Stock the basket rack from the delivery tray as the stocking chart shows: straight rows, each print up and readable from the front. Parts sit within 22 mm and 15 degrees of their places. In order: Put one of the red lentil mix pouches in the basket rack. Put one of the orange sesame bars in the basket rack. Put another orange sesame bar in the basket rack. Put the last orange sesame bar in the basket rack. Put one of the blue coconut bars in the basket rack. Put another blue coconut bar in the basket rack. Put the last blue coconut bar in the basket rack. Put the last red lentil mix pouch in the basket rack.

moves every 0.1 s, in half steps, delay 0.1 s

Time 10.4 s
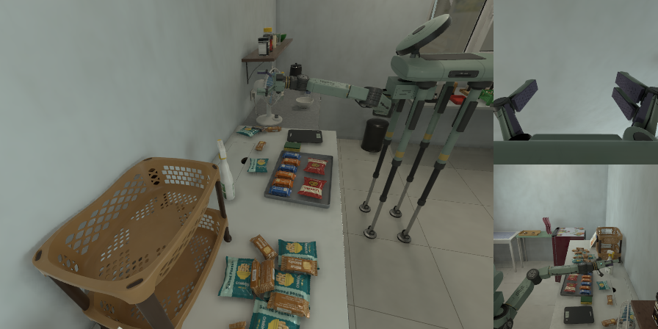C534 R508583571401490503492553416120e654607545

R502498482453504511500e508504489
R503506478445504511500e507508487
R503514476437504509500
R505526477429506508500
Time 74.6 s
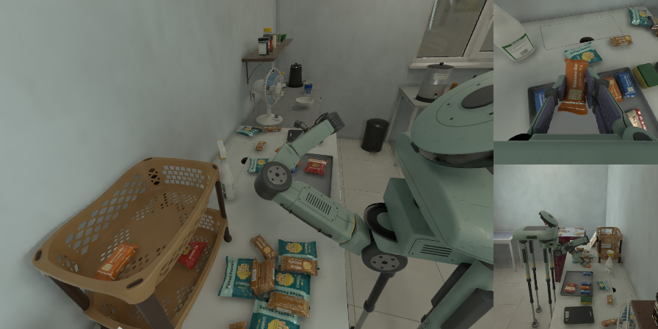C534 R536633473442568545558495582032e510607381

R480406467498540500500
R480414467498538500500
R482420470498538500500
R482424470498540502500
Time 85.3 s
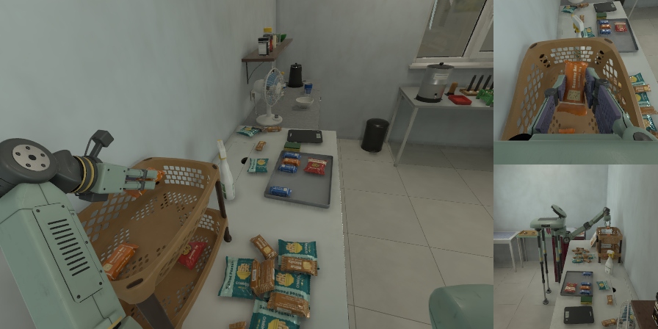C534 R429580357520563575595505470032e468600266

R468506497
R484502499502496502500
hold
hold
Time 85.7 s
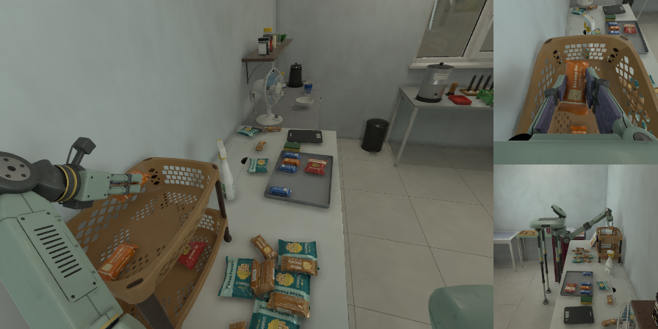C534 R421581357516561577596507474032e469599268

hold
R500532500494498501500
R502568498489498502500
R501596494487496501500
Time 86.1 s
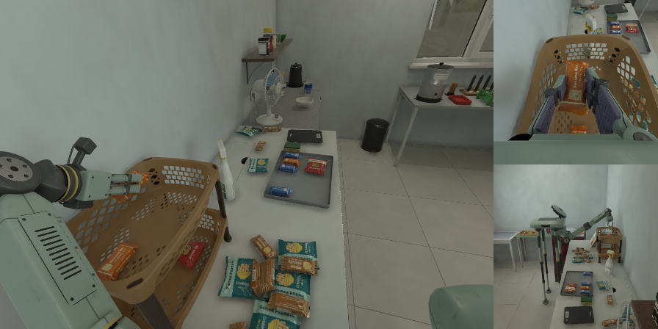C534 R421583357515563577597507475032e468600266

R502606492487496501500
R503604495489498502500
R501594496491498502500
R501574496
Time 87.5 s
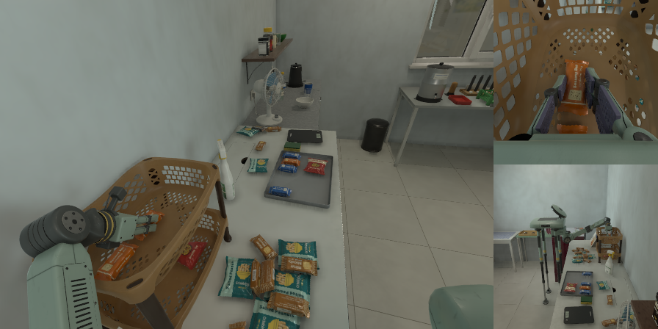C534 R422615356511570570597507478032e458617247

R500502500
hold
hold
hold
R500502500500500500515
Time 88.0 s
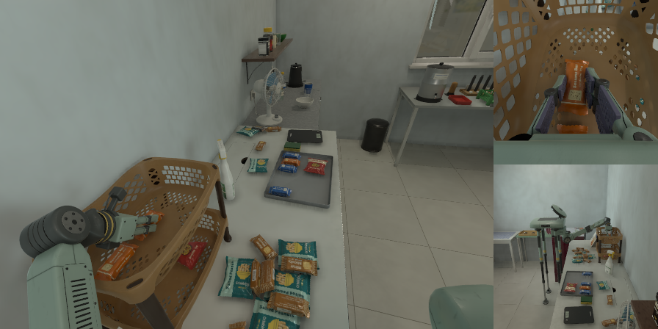C534 R422615356511570570597507478032e458617247

hold
hold
hold
hold
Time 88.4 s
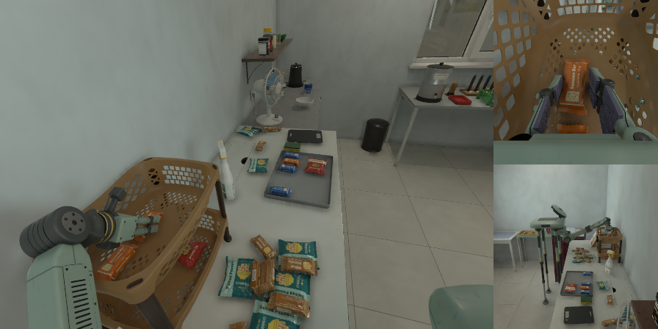C534 R422615356511570570597507478047e458617247

R502486502
R502468502500502500500
R504442503502502500500
R502422502504502499500
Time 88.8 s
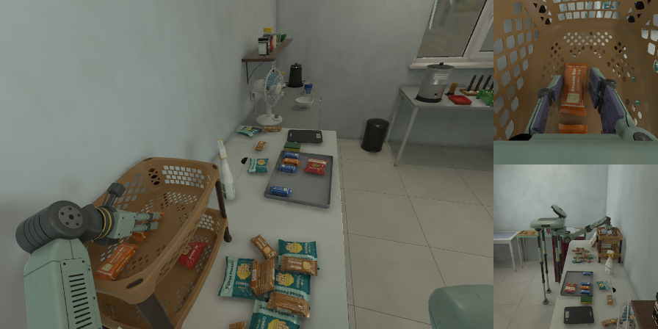C534 R422611356512570570597507477047e458615248

R501410504507502497500
R503402507511504498500
R502402511513504499500
R502406511513504497505
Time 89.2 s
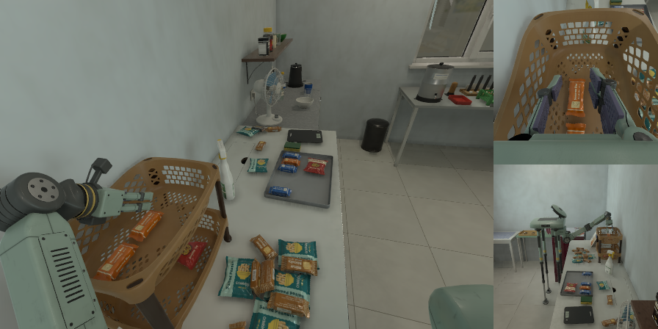C534 R422592357515566574597507475047e463607257

R513434505511498496500
R531466496507488497500
R541490488502482498500e472522417
R550496486502480498497e473530423
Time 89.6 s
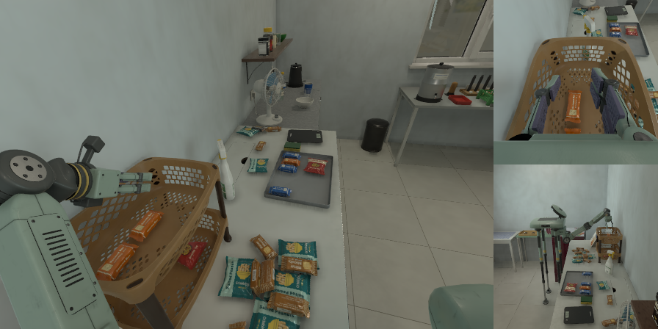C534 R426581357513561578598506479052e467601261

R567494483504474499500e478530420
R582496478505468497500e484528419
R594494473505464497500e494516421
R595498475505464495500e498510440
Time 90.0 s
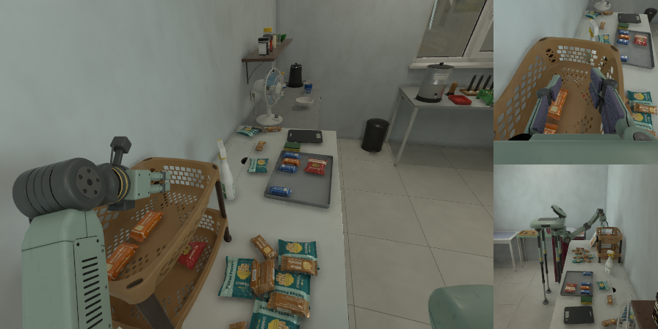C534 R441580354498559581600505499049e462606245

R595502477505466495500e500506459
R595504477505466495500e503500474
R593504476505464497500e506492489
R593502476505464497500e507486506
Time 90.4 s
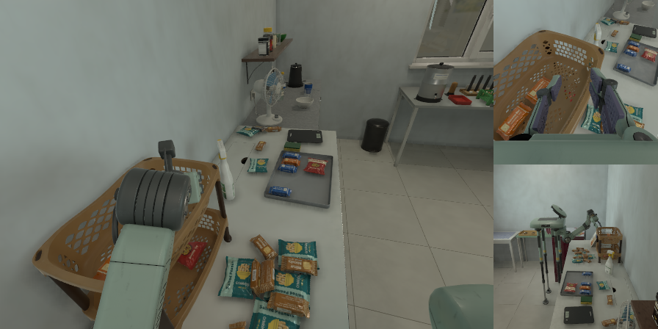C534 R460580349478556580597502525049e463607235

R584504479505468497500e503488523
R571504482504474499500e501490535
R545504489502482498500e500494529
hold
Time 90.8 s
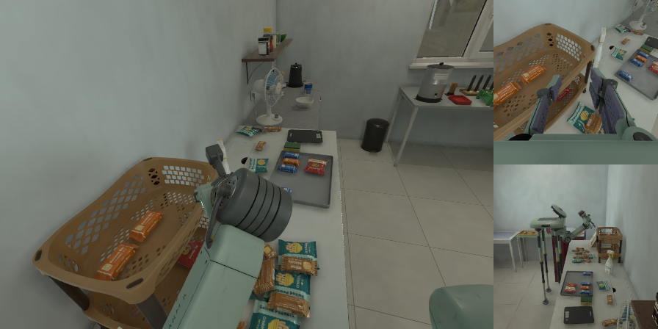C534 R477580344461553576589500545049e463605238

hold
hold
hold
B500498500
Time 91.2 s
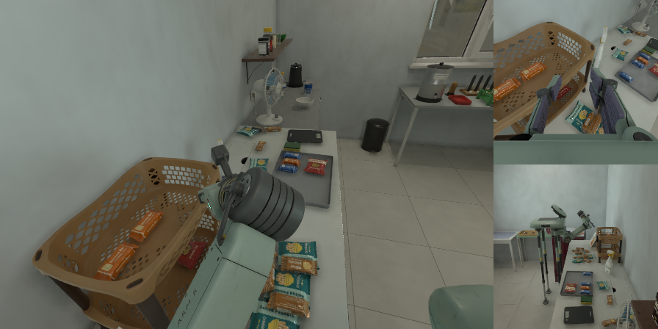C534 R477581344460553575588500547049e463605239

B500496500
B500493500
B500491500
B500488500
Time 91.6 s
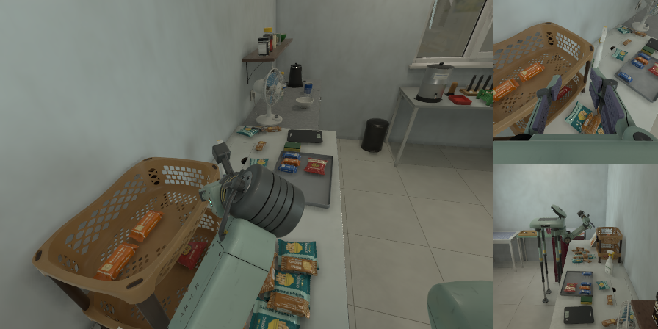C534 R478581346461553575588500547049e464605241

B500485500
B500482500
B500480500
B500477500
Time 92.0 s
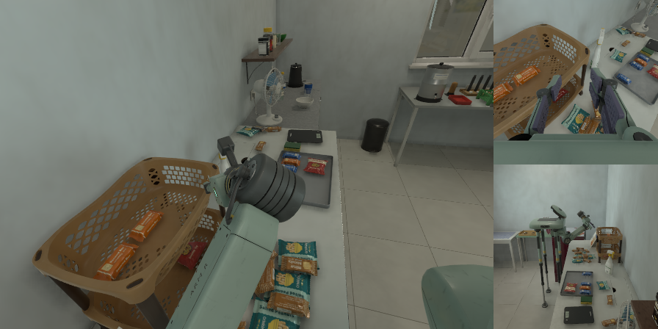C534 R479581352461553575588500547049e465605246

B500475500
B499472500
B499470500
B500468500
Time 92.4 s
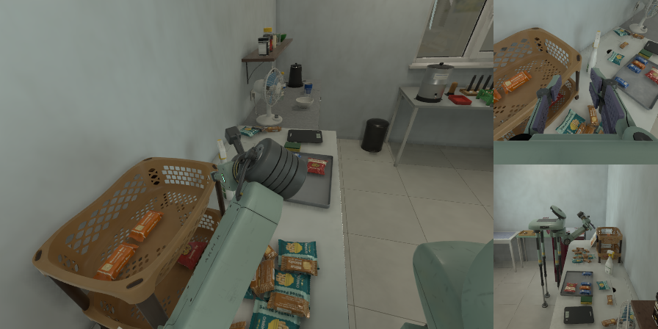C534 R482581363461553575588500547049e468605256

B500465500
B500464500
B500462500
B500461499
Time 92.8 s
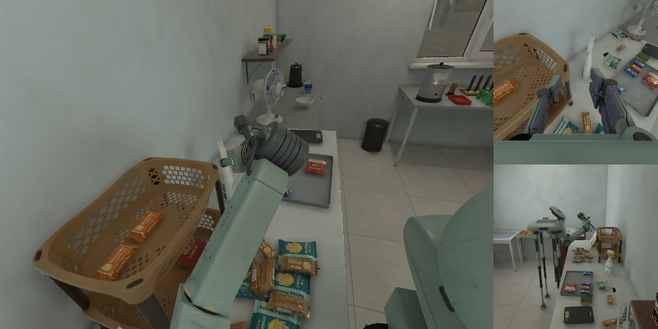C534 R486581376461553575588500547049e472605270

B500458499
B499456500
B499455500
B500455500
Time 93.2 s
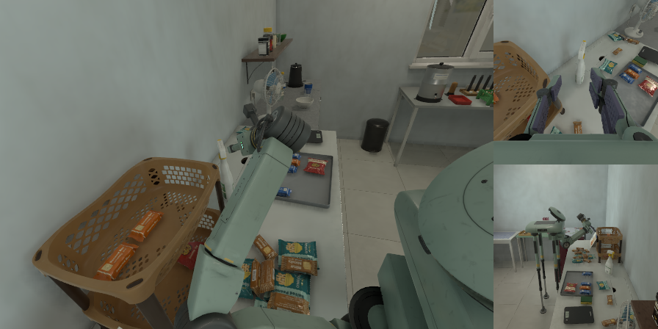C534 R491581393461553575588500547049e476605286

B500454500
B500453500
B499452500
B500452500
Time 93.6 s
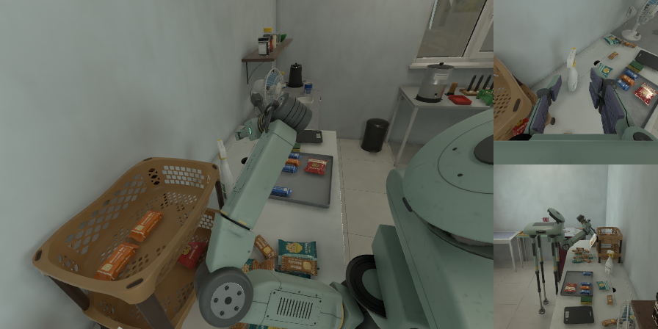C534 R496581412461553575589500547049e481605304

B500451500
B500451500
B499451500
B499452499
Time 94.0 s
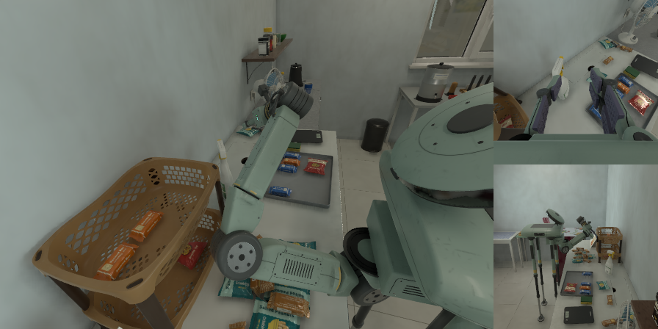C534 R501581431461553575589500547049e486605324

R500498498 B500452500
B500453500
B500452500
B500454499
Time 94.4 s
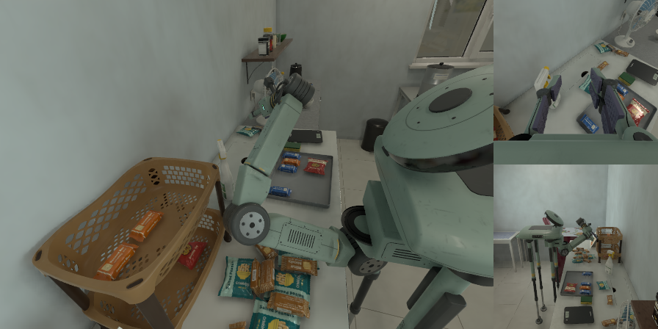C534 R506581450461553575589500547049e492605343

B500454500
B500455500
B499457500
B499458500
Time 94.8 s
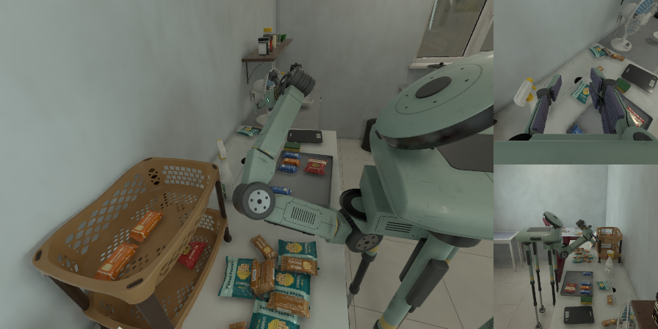C534 R511581468461553575589500546049e496605361

B500460500
B500461500
B500463500
B500465500
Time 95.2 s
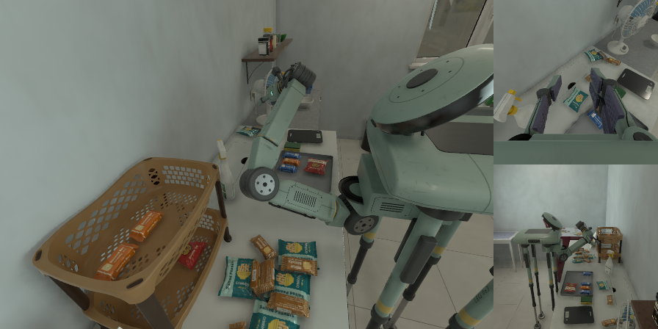C534 R515581484461553575589500546049e501605377

B500468500
B500470500
B499473500
B499475500
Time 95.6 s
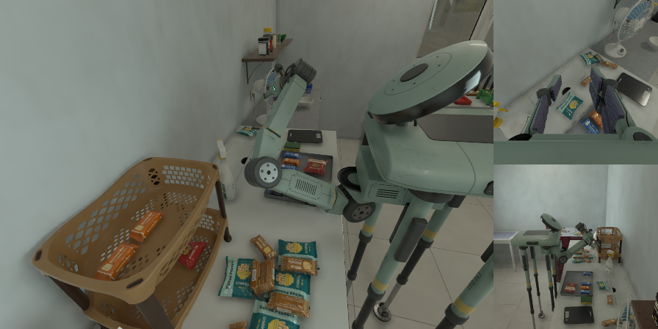C534 R519581496461553575589500546049e504605390

B500477499
B500480500
B500482500
B500485500
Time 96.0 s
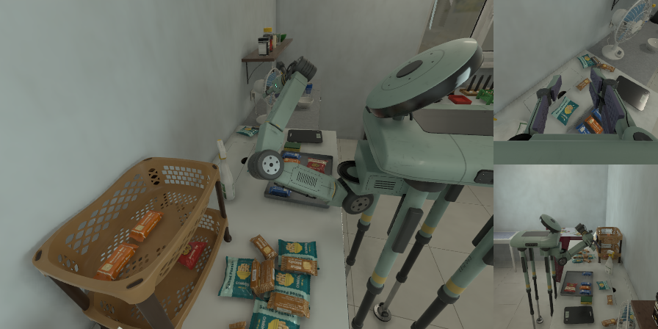C534 R521581505461553575589500546049e507605400

B500488500
B500490500
B500493500
hold
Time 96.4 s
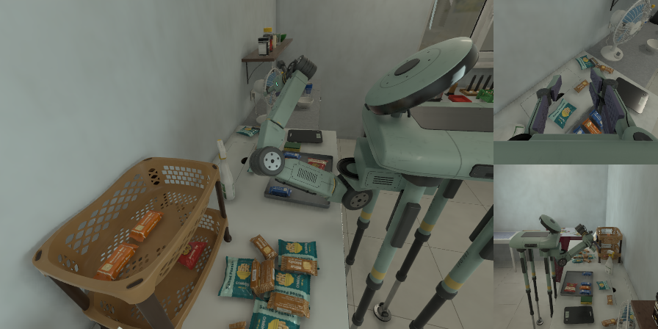C534 R523580510461553575589500546049e508605405

hold
hold
hold
hold
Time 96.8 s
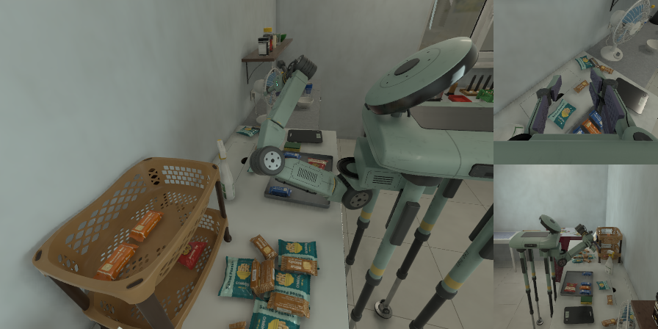C534 R523580510461553575589500546049e509605405

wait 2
R500502500
R504512503498498498500
R507530508498494491500
R514556513495490485500e492512517
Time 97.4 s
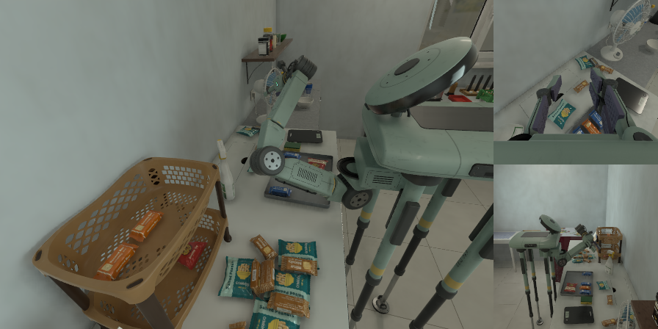C534 R523581510461554575588499547049e509605405

R519582518494484478500e488520526
R527606518493478474500e487524532
R534624515490474469500e486526536
R541638511488470469500e486528540
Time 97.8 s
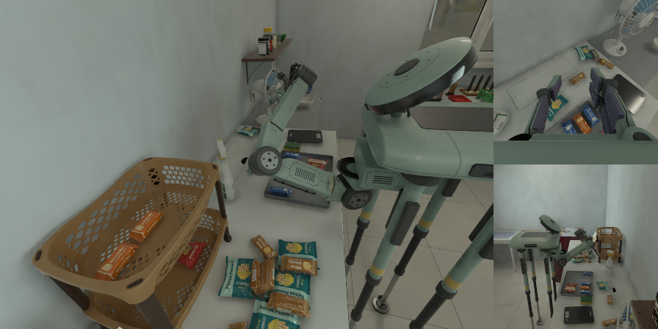C534 R527597514461562569582489556049e507608410

R544642503490468469500e487530542
R550646494490464471500e489532545
R550640484489464473500e491532545
R552632478490466478500e493532545
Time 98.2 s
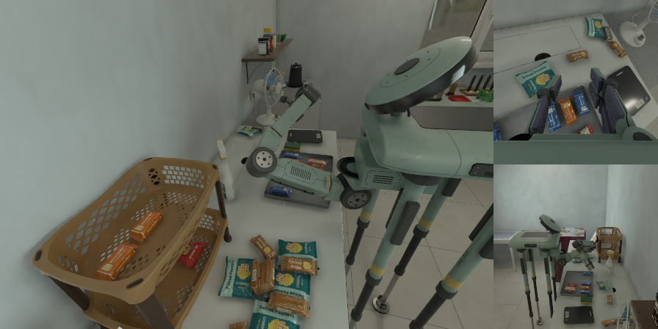C534 R536626515461574555564478574049e504614418

R547618471492468482500e495530542
R541600470493472486500e496528538
R532578472494476489500e498522530
R525556477495482493500e499516524
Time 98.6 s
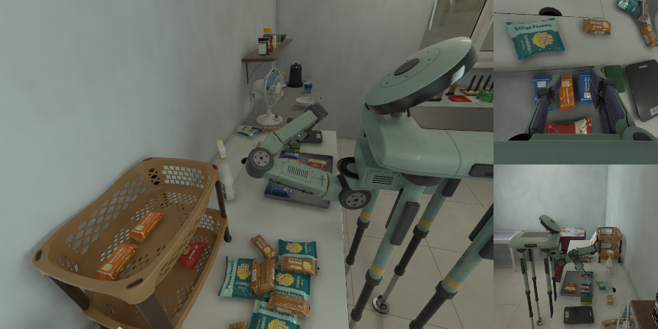C534 R545651509460582542542475587049e503621427

R518538481497488495500
R508518491
R503506496
hold
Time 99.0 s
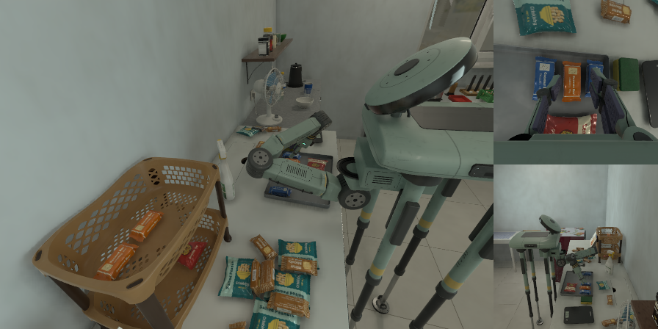C534 R549659506460584537533476591049e502623430

hold
hold
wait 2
R500496500
hold
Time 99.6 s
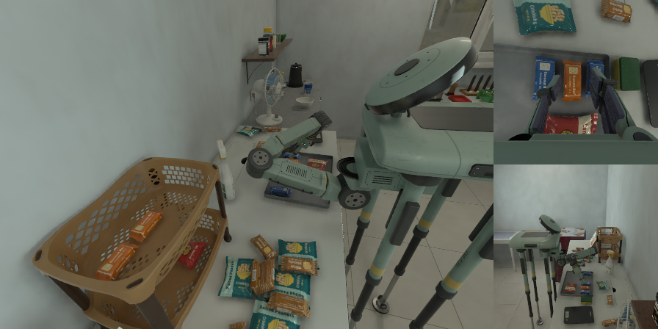C534 R549659506460584537533476591049e502623430

hold
hold
R491518506e499494487
R483538513e498488479
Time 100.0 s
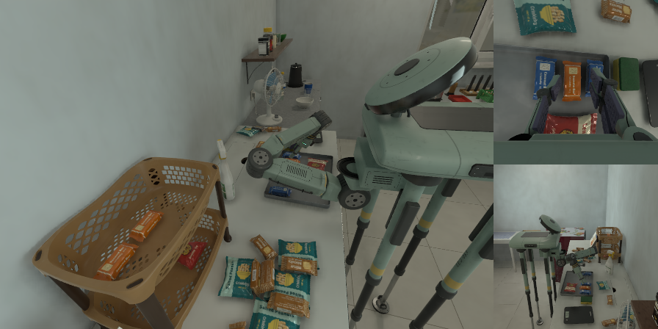C534 R549659506460584537533476591049e503623430

R483554515500502500500e495502483
R487558512e493518492
R492552507500502498500
R495536503
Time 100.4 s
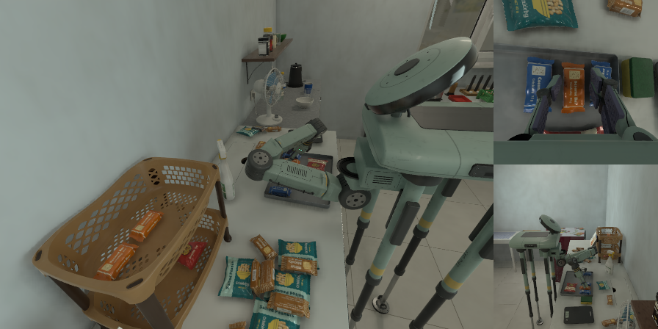C534 R546670508460584537534476591049e502623427

R498520502
R500506500
hold
hold
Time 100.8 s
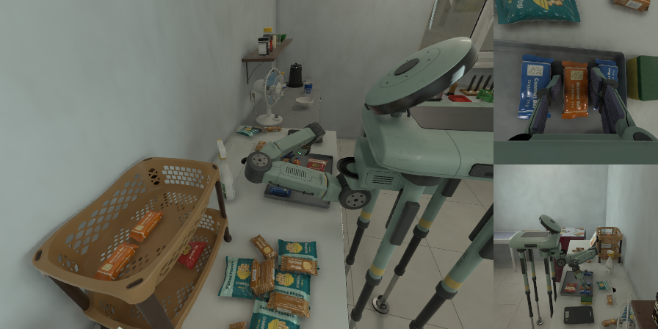C534 R546673509461584537534476591049e501626427

R500500500500500500482
hold
hold
hold
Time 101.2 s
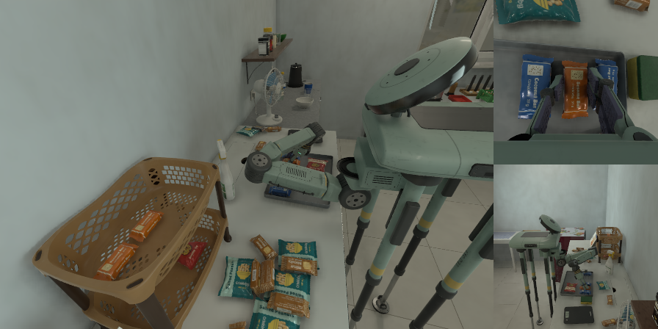C534 R546673509461584537534476591038e501626427

hold
hold
R500498500
R500482500
R500460500
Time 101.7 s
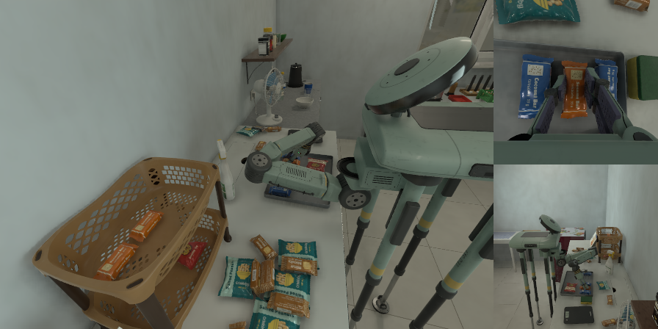C534 R546673509461584537534476591032e501626427

R502436498
R503424496
R505424497
R505438495
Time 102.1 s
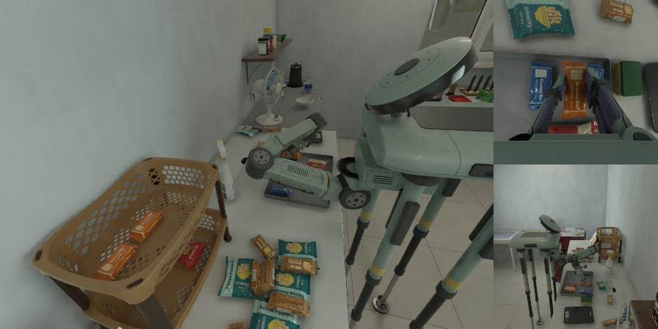C534 R546660508461584537534475591032e502621426

R505462497
hold
hold
hold
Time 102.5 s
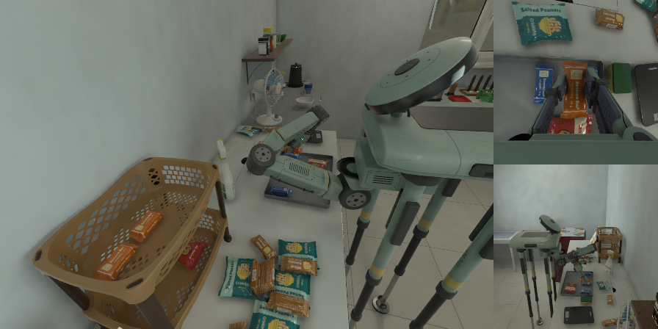C534 R547653508461584537534476591032e504616426

hold
hold
R500502500
hold
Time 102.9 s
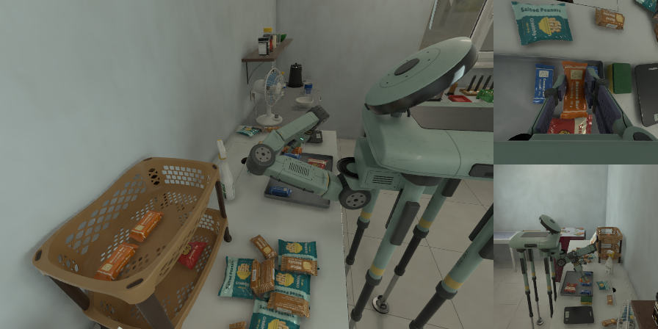C534 R547653508461584537534476591032e504616426

hold
hold
R491486476500494500500
R482472449500486502500
R473456425502480502500e506470430
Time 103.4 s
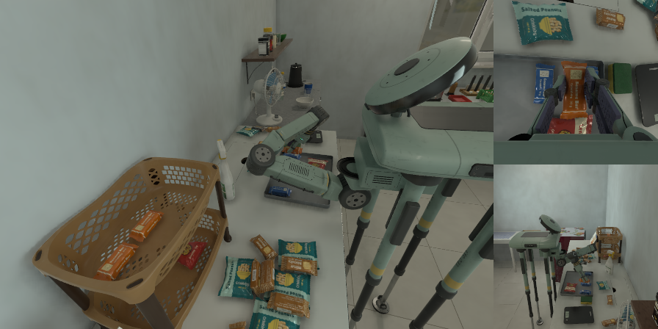C534 R546653506460584537533476591032e504616425

R469450414502478502500e513458407
R464444409502476502500e516466403
R460442406501474504500e524466395
R458442407501476504500e533470392
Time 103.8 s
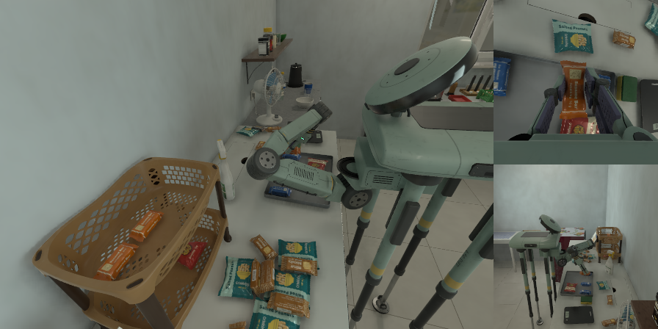C534 R540643489454583532519475595032e506610407

R456440409501476506500e543466384
R451438410501476506500e548474387
R449438414501474506500e555476391
R446438417501476506500e562480397
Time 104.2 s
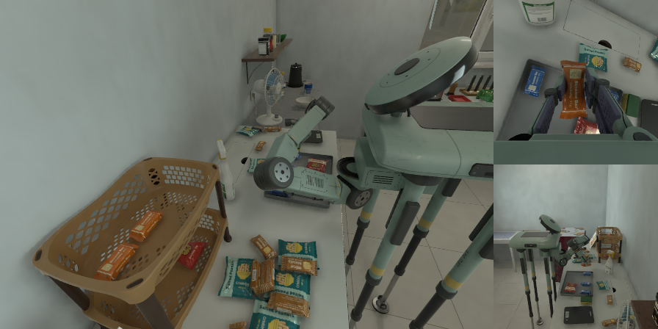C534 R531631471446581525504473596032e513605385

R445436421500478508500e571478403
R441434422500478508500e569486414
R435434427502478509500e570484427
R432434435502480511500e557490444
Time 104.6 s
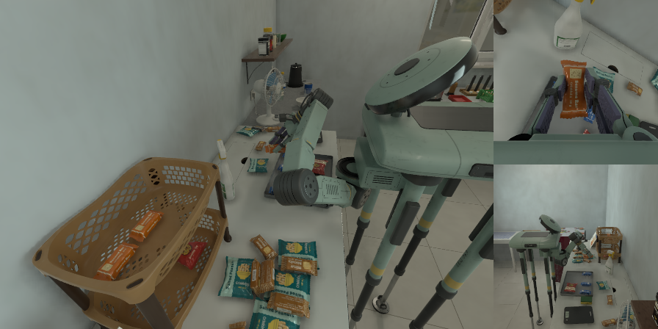C534 R520618454439578516490472596032e527601365

R429434440501482513500
R422432445501482515500
R418434452501484515500
R414432462499486514500
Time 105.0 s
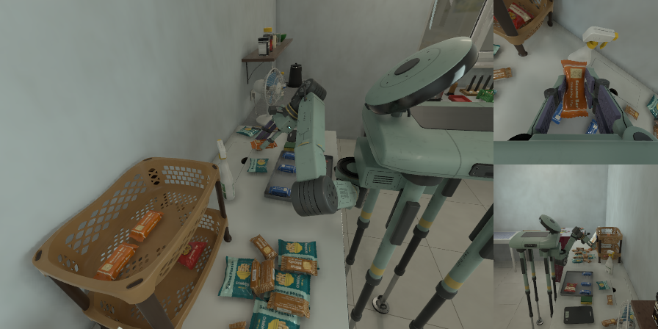C534 R506604442432573509480470593032e536601356

R410432469499488516500
R406434478501490516500
R406438482500490518500
R403442478500488518500e490490518
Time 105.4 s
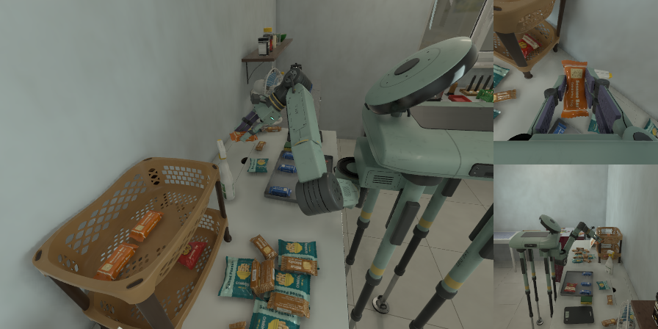C534 R488591434425566503475468591032e538598356

R404446472499484516500e481496521
R404454460499480514500e486494519
R404458449500476512500e496488518
R409468436498472512500e501486515
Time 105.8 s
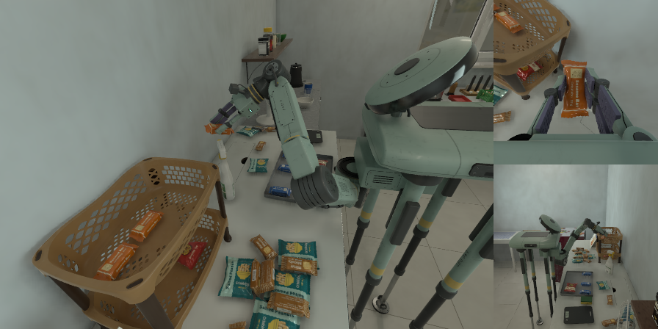C534 R468580428419559494468466588032e535596360

R417476430498468510500
R423484421498464508500e494490517
R430490416499462504500e484498519
R434498413500460502500e477504522
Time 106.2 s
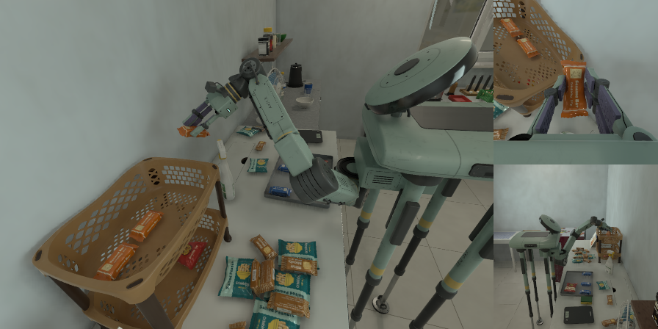C534 R450574413420554475451464580032e535593364

R441504412500460502500e477504522
R447510413498462502500e477506522
R453510413500462500500e477506524
R457514411500460498500e476506528
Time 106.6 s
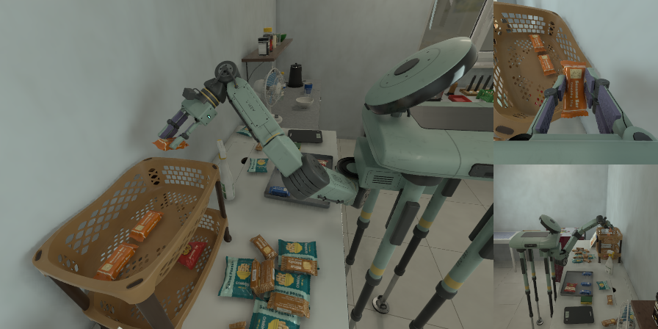C534 R438574394430554454431465563032e531594368

R461516414500462498500e475504530
R463520415500462498500
R466520417502462498500
R472520427502466498500
